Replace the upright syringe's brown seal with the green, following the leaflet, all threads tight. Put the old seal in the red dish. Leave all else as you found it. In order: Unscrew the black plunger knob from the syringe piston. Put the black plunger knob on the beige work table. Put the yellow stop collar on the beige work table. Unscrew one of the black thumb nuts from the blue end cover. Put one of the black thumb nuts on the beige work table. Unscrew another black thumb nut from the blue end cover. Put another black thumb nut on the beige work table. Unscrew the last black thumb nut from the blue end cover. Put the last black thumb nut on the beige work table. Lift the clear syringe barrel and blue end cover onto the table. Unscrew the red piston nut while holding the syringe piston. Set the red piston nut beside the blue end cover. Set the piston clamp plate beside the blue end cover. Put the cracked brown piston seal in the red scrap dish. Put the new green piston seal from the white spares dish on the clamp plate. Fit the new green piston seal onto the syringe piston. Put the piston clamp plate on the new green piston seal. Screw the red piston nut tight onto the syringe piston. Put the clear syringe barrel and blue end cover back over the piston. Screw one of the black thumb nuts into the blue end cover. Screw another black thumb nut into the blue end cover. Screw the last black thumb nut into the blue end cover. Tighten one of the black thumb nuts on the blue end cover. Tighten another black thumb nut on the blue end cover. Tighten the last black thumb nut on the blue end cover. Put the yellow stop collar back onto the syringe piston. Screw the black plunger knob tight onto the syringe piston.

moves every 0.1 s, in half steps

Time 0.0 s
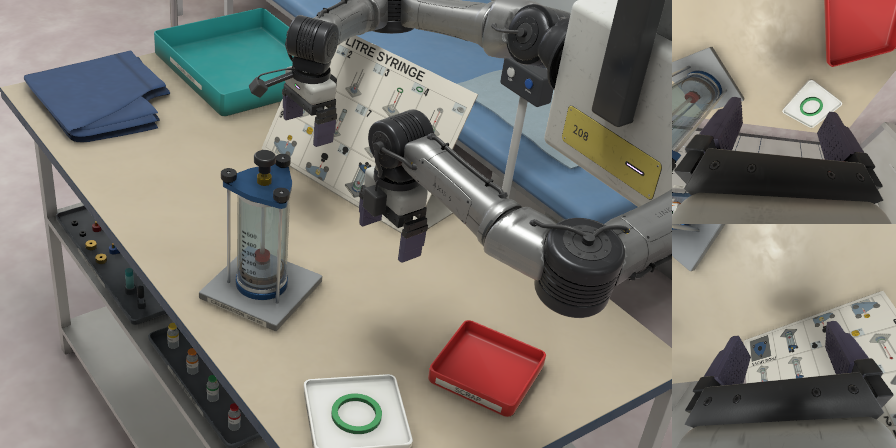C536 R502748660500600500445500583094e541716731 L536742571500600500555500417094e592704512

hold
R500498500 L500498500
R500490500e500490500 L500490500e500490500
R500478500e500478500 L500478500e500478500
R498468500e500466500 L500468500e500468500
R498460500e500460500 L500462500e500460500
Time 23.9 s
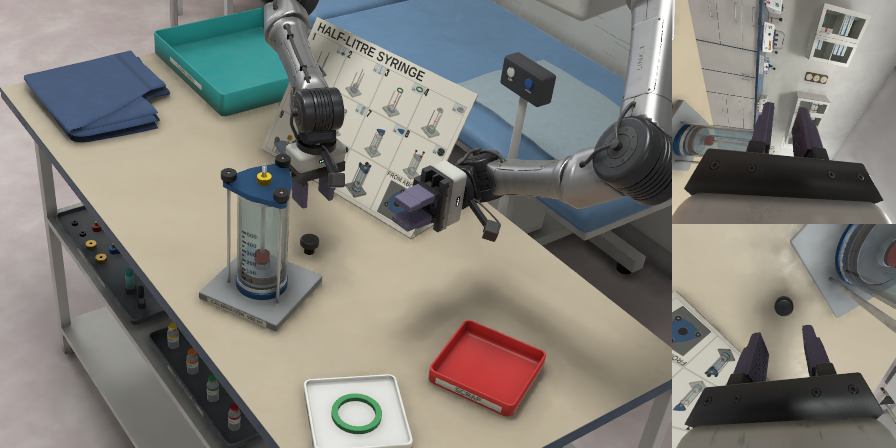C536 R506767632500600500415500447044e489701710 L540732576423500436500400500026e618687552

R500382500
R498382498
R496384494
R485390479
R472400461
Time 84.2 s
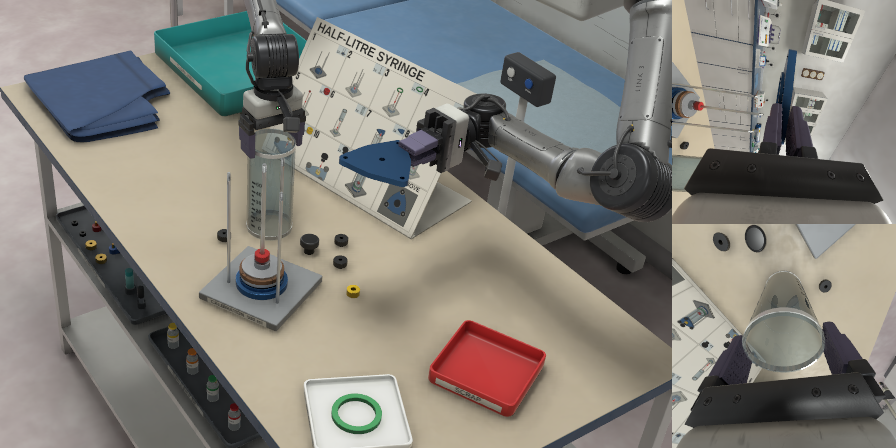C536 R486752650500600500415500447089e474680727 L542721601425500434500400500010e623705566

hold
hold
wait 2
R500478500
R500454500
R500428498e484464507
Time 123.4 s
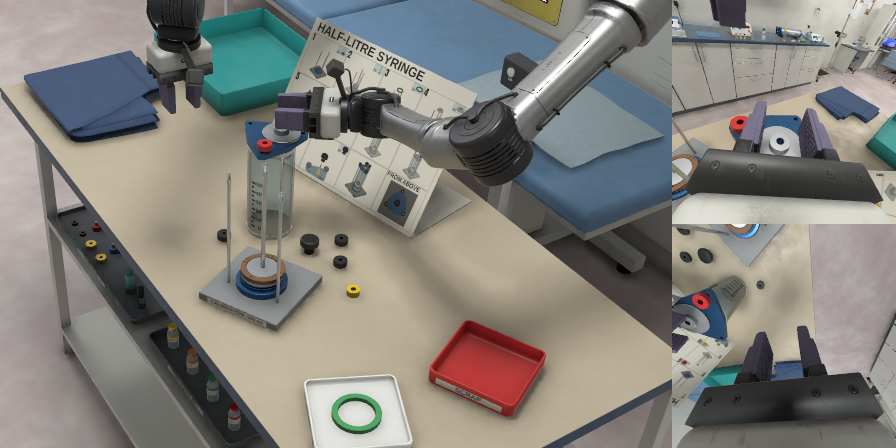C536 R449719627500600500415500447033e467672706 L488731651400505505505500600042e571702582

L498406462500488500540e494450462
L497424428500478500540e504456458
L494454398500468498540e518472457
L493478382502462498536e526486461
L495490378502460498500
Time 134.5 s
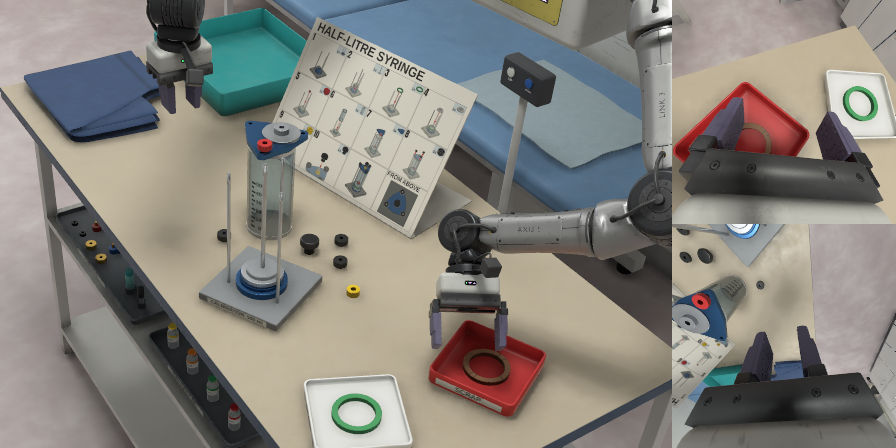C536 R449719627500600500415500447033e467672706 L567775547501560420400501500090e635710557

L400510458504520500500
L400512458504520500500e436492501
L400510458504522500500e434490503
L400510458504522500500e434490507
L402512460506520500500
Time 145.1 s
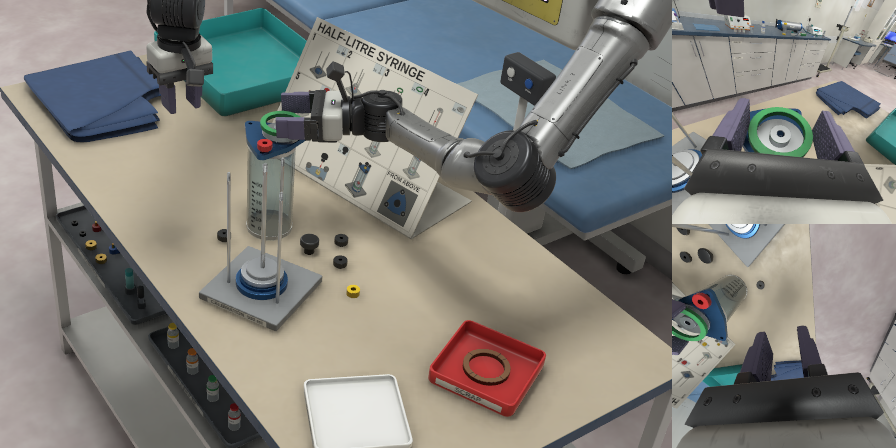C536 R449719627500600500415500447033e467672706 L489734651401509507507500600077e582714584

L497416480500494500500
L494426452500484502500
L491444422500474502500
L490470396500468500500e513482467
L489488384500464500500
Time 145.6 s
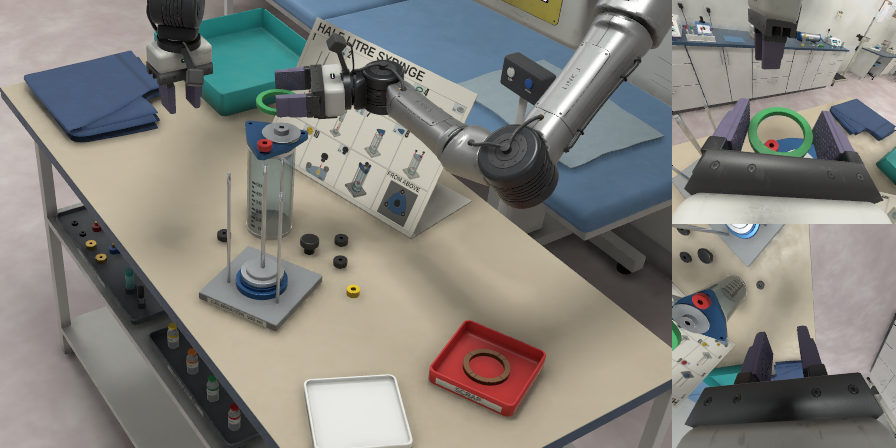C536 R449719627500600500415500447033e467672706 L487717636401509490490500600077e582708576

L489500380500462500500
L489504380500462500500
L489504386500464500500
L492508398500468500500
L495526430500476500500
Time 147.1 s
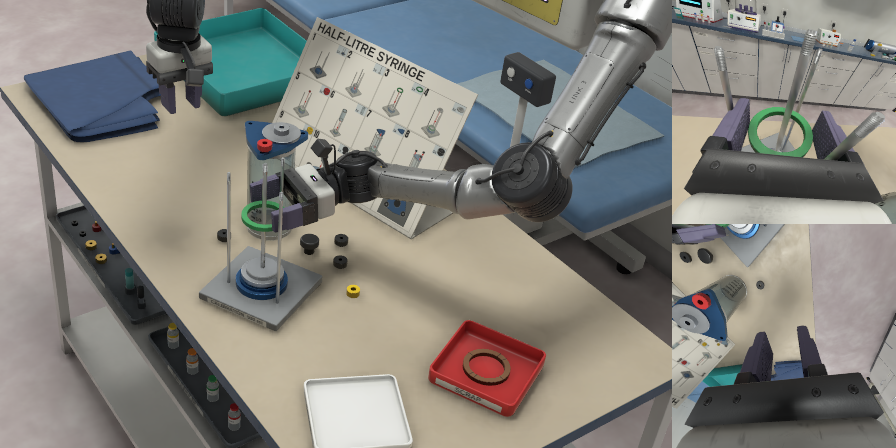C536 R449719627500600500415500447033e467672706 L484751601412508454453500588077e589718582

L500574500
L500574500
L502574500
L502564502
L500550502
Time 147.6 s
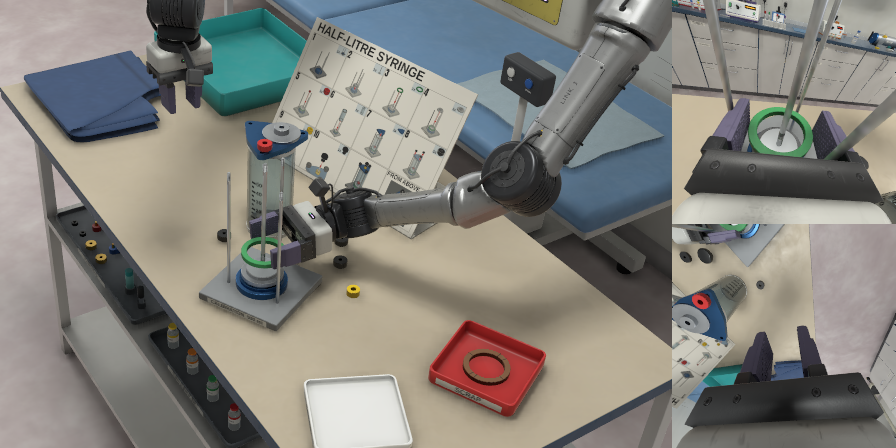C536 R449719627500600500415500447033e467672706 L485772601412509454453500589077e587724593

L500528500
hold
hold
hold
L498504500
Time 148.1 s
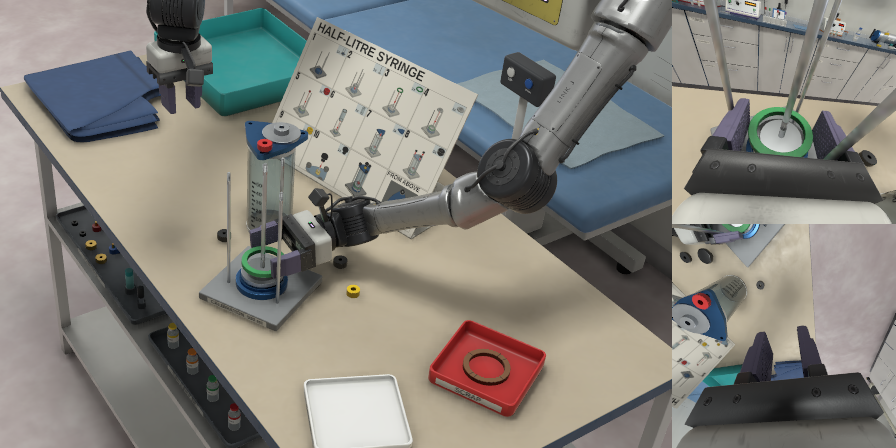C536 R449719627500600500415500447033e467672706 L485776601412509454453500588077e587725595

L496510500
L498514500
L500516500
L500516500
L500514500
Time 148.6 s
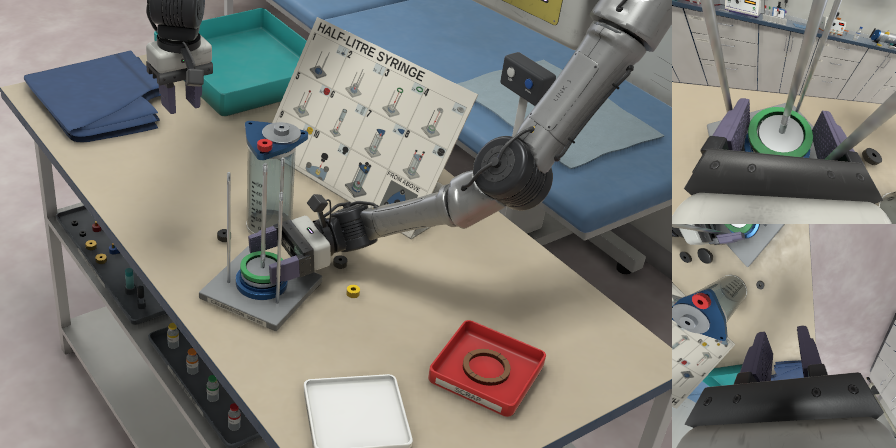C536 R449719627500600500415500447033e467672706 L484779601412509454453500589077e585725599

L500508500
hold
hold
L500502500500500500510
L500502500500500500507
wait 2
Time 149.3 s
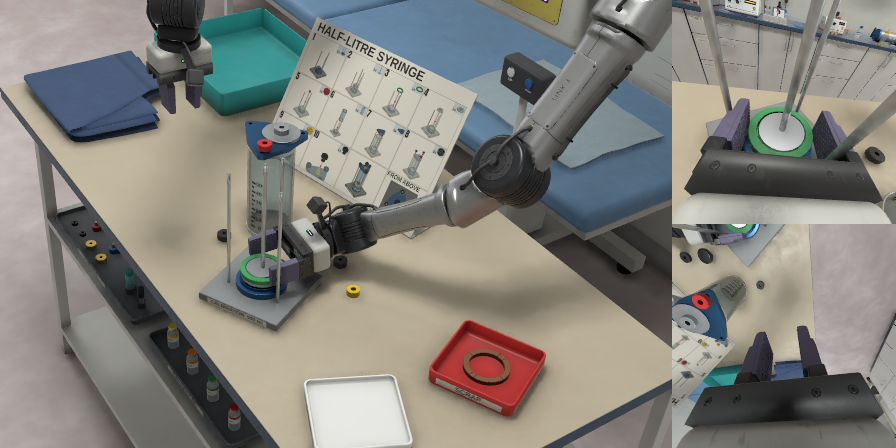C536 R449719627500600500415500447033e467672706 L484780601412508454453500588077e585726600

hold
hold
hold
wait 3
L508482504
L514458507e518492455
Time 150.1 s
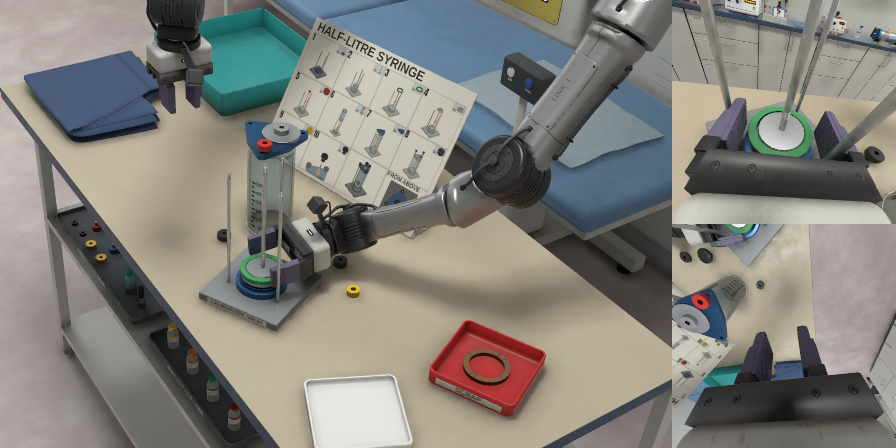C536 R449719627500600500415500447033e467672706 L484780601412509454453500588084e586726598

L512434503
L504416502
L500404500
L500400500
L500400500e504470452
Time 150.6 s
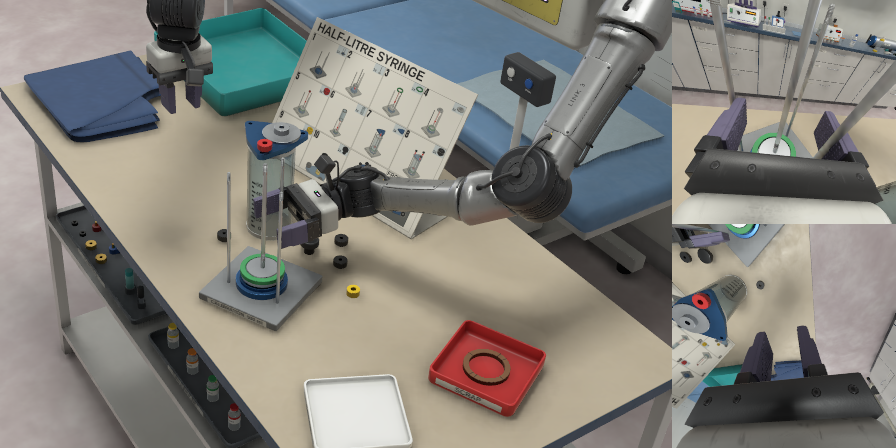C536 R449719627500600500415500447033e467672706 L487757602412509454453500589084e591721584

L500400500e498466456
L498400500
L498400500
L500400498
L500402504500502502460
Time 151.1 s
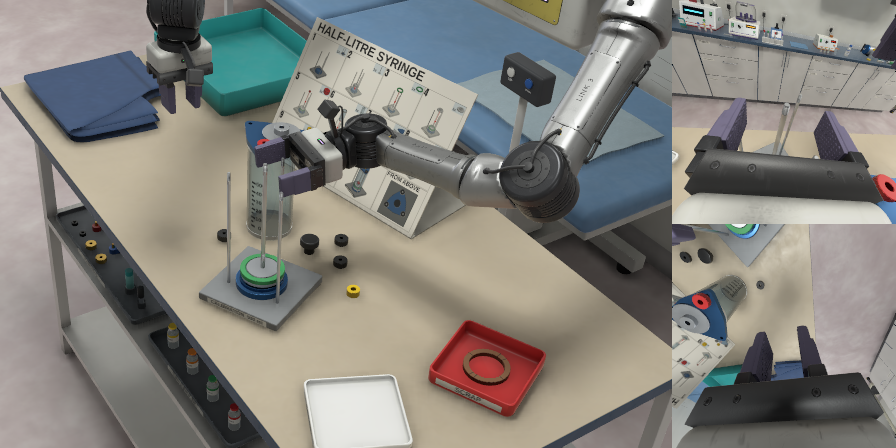C536 R449719627500600500415500447033e467672706 L487731602412509454454500589084e590712574

L505416530500510502460
L513436564500520502460e489478486
L522466593500528502460
L525488609500534502500
L527502617500538502500
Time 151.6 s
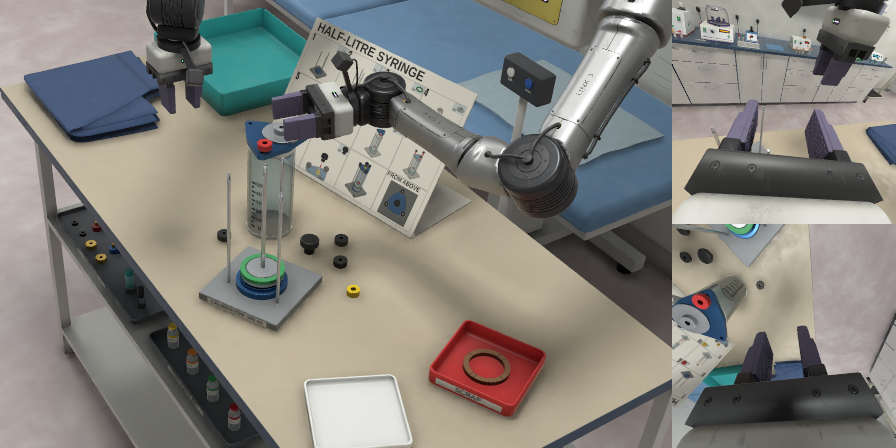C536 R449719627500600500415500447033e467672706 L490717620405508471471500596055e588709572

L529506619498540504500
L529514615500538504500
L527526607500536502500e487512525
L519546581500526502500
L512564552500518502500
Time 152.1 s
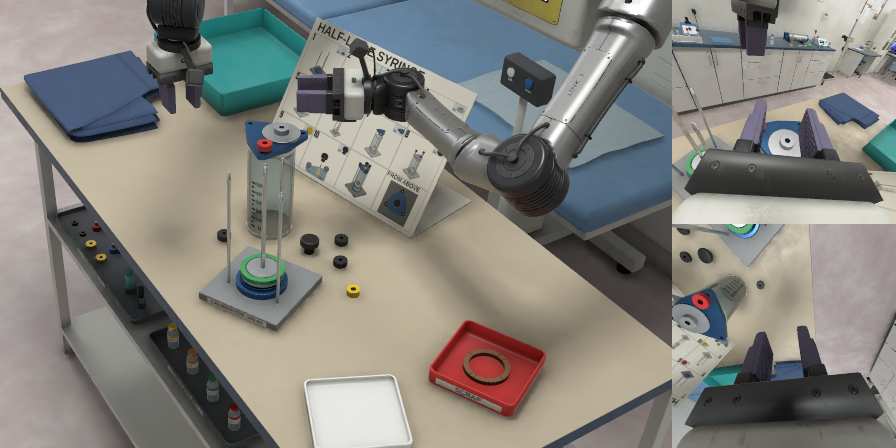C536 R449719627500600500415500447033e467672706 L497722648400505502502500600042e586713578

L507570528500510500500
L504558510
L500534502
hold
hold
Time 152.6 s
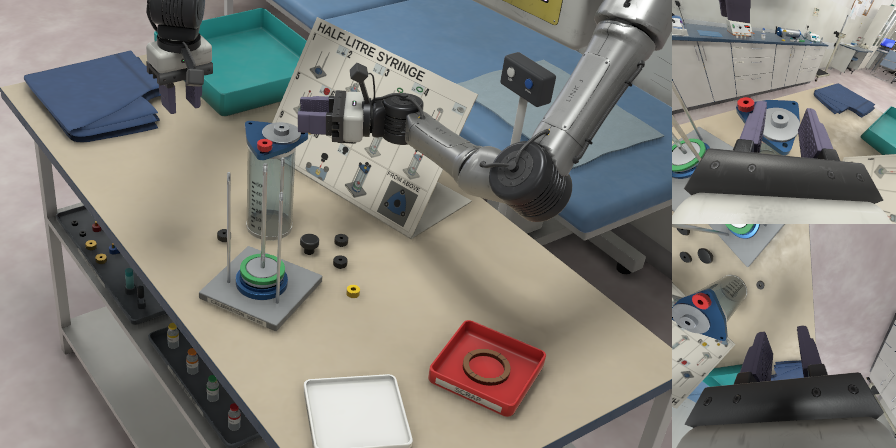C536 R449719627500600500415500447033e467672706 L498734651400505506506500600042e589718582

hold
L500500498
hold
L500500498
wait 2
L484504501
L468510503
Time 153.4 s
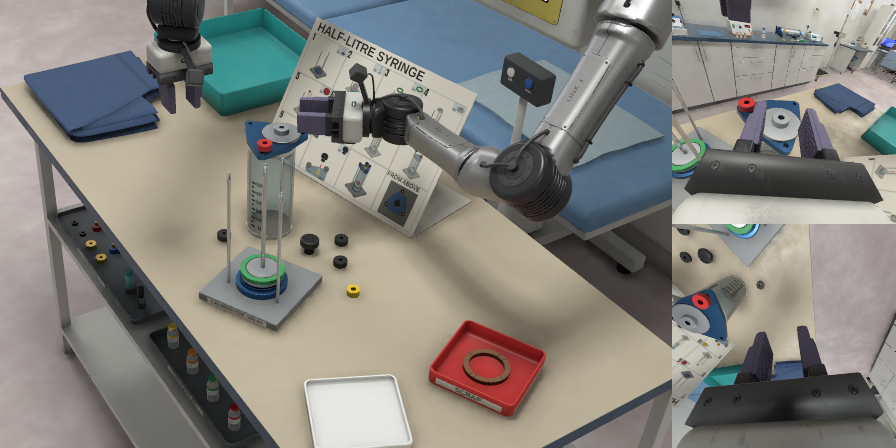C536 R449719627500600500415500447033e467672706 L497735651400505506506500600042e588718582

L460514504
L464516504
L472516501
L478514501
L488508501
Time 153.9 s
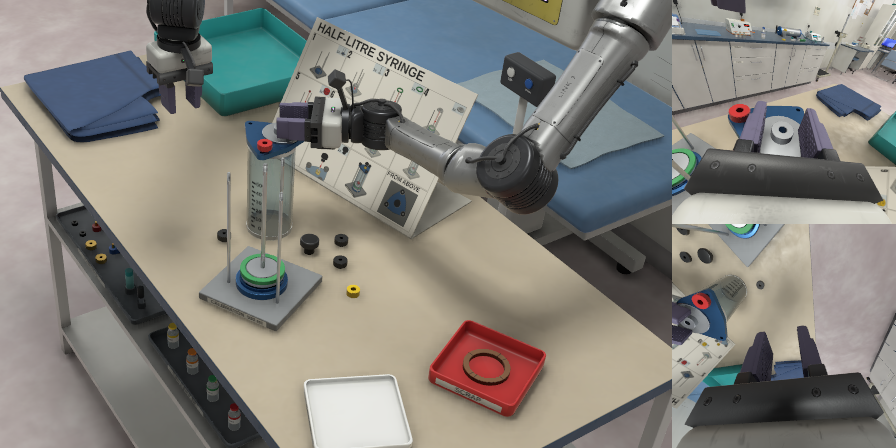C536 R449719627500600500415500447033e467672706 L488738652400505506506500600042e584718587

hold
L500500500
L500500500500500500472
hold
hold
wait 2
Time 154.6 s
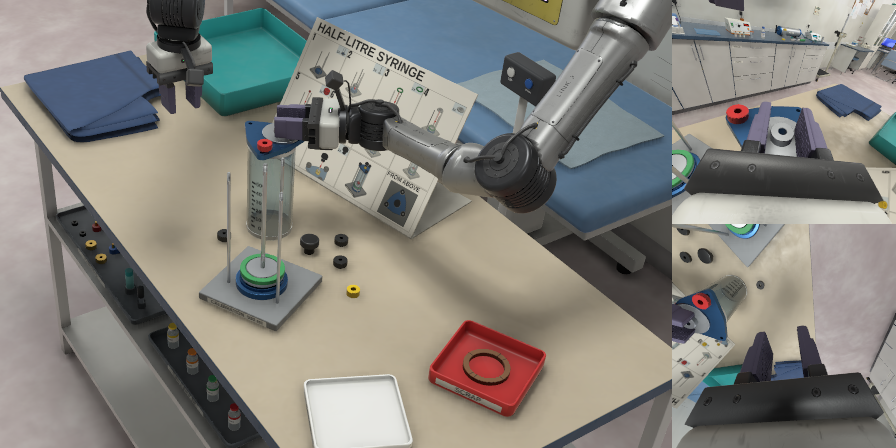C536 R449719627500600500415500447033e467672706 L488739652400505506506500600028e584718587

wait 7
L500500502
hold
hold
hold
L500476500e490486488
L500450500
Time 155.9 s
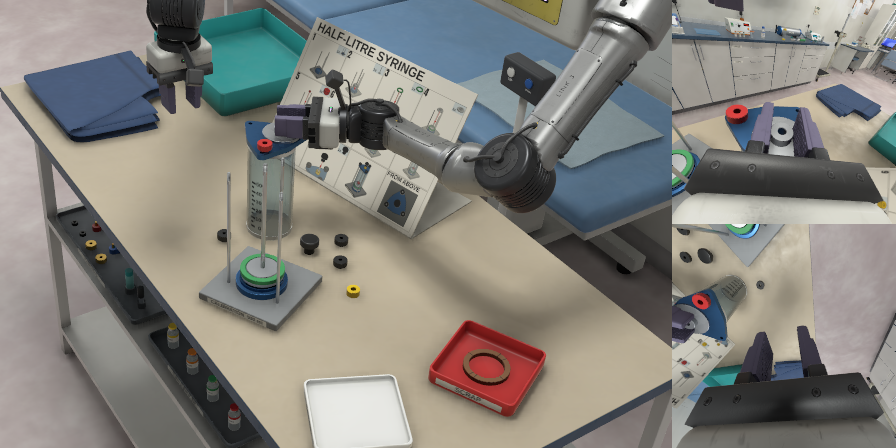C536 R449719627500600500415500447033e467672706 L488737652400505506506500600027e583717586

L500428494
L499422484
L500426462500498500500
L501438440500494500500
L502460416500492500500
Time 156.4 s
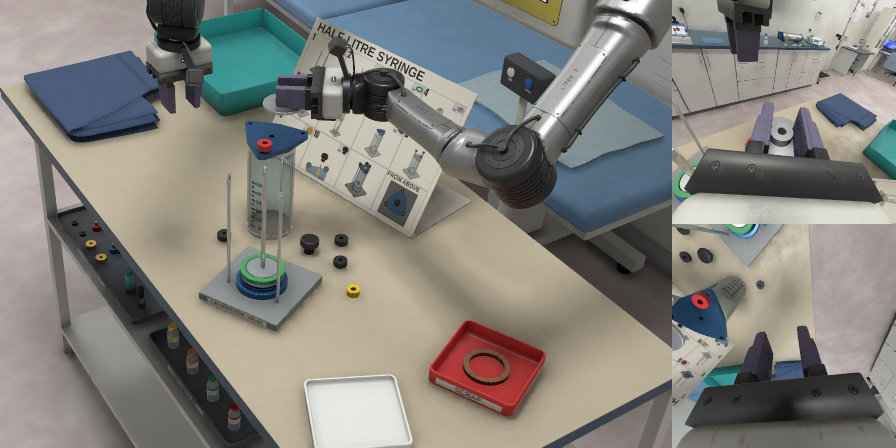C536 R449719627500600500415500447033e467672706 L488719645400505504504500600027e582708577

L502482404500492500500
L504496396500492500500e542472442
L504500400500492500500
L503500418
L502502442500496500500
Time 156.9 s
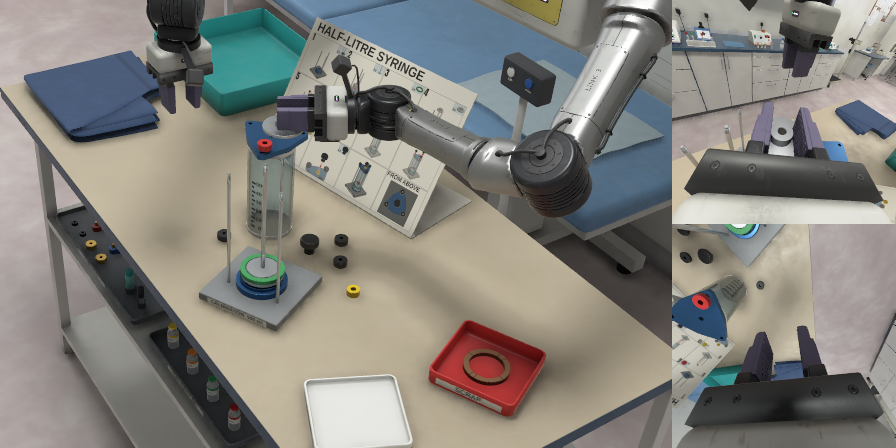C536 R449719626500600500415500447033e467672706 L489717622400506498498500600027e592702563

L501500468
hold
hold
hold
L489502478
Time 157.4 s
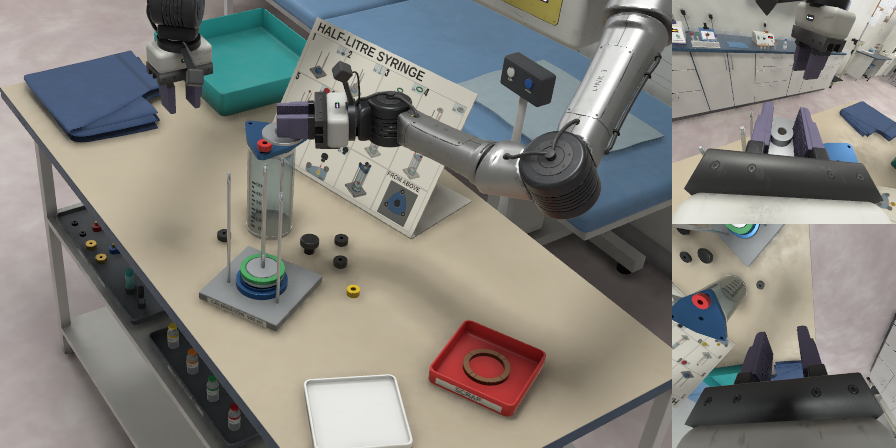C536 R449719627500600500415500447033e467672706 L489717616400506497497500600027e594701562

L480502457
L471502439
L471506439
L478514457
L489522476
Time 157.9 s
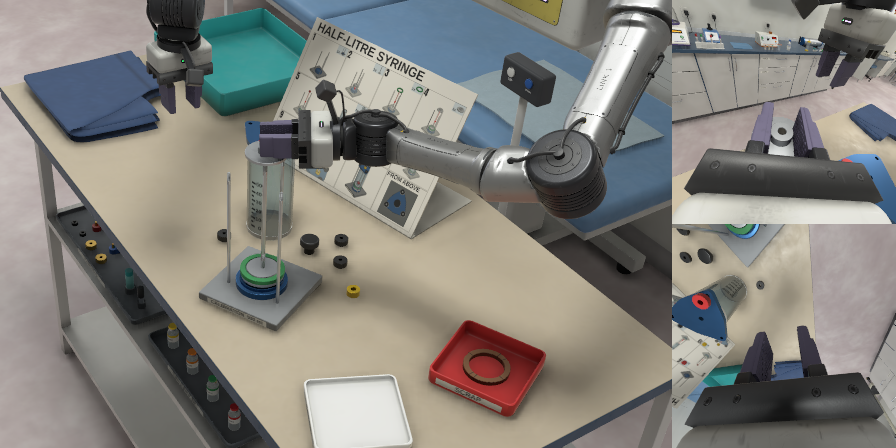C536 R449719627500600500415500447033e467672706 L483719603400506497497500600027e595699559

L498524492
L500524498
L500522500
L500522500
L500520500
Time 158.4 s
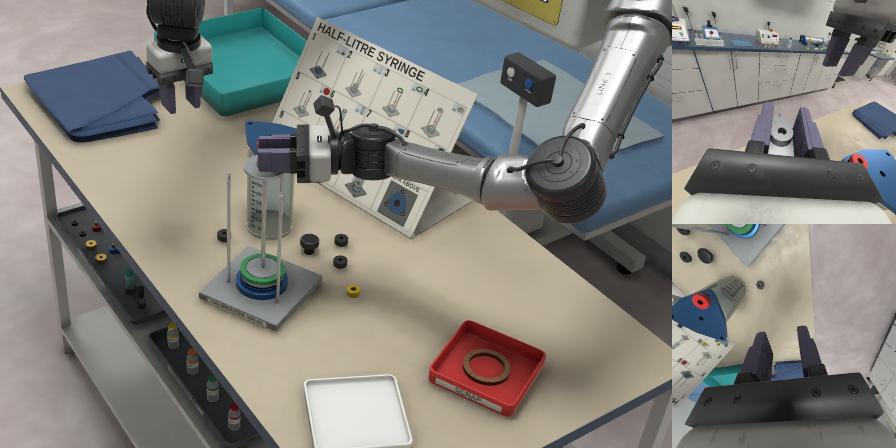C536 R449719627500600500415500447033e467672706 L483725602400506497497500600027e596703561

L500518500
hold
hold
hold
L500524500e498510508
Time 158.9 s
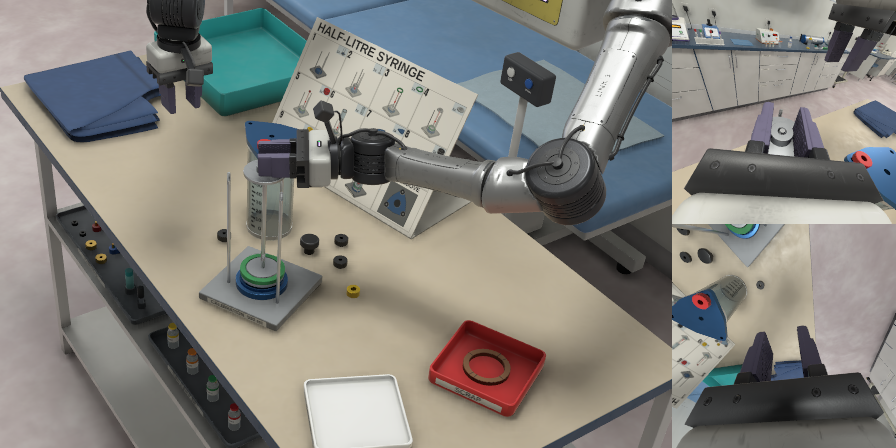C536 R449719627500600500415500447033e467672706 L483727602400506497497500600027e597704562

L500550500e501524518
L500568502e505536528
L500572500e505538532
L500576500e503538534
L500576500e500536536
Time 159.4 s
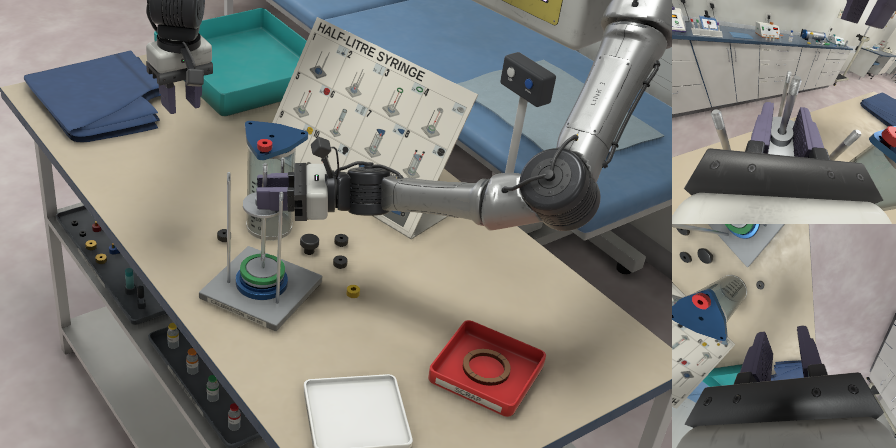C536 R449719627500600500415500447033e467672706 L483746602400506497497500600027e597713569

L500576500e498532536
L500576500e494528536
L500576500e488524537
L500574500
L500566500
